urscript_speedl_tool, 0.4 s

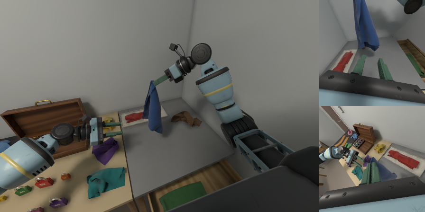R -13 236 483, -80 59 13, 30 20 93, 2. L -192 430 388, 86 30 42, 31 35 -88, 36. Base. Head -17 37. Camera 1457, 0 60 80, 100 0 0

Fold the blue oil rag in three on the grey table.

speedl(in_tool([-0.003, 0.000, -0.005, 0.07, -0.02, 0.68]), a=5) # right
rq_move(248) # right
speedl(in_tool([0.000, 0.000, 0.000, 0.00, 0.00, 0.00]), a=5) # left
rq_move(172) # left
set_base([0.000, 0.000, 0.000])
set_head([0.00, 0.00])
